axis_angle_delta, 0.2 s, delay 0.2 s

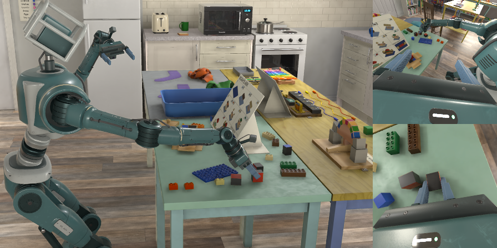R 719 -427 31, 61 -18 -77, -30 -95 -1, 29. L 372 236 378, 21 -91 -36, -98 -19 -9, 110. Base. Camera -156 -1854 797, 36 88 -32, 93 -38 1

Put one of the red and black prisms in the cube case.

right position: 0.0 0.1 1.7; gripper: 2.3
base: 0.0 0.0 0.0
